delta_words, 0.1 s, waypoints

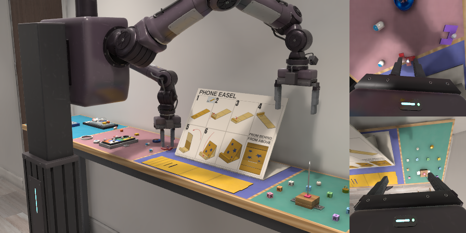R 376 226 1196, 0 100 0, 71 0 -70, 110. L -37 460 1628, -1 100 0, 97 1 26, 30. Base. Camera 1285, 0 20 98, 100 1 0

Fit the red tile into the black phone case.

R right 1 down 1 tipaway 0 L down 8 tipaway 0 B500500500
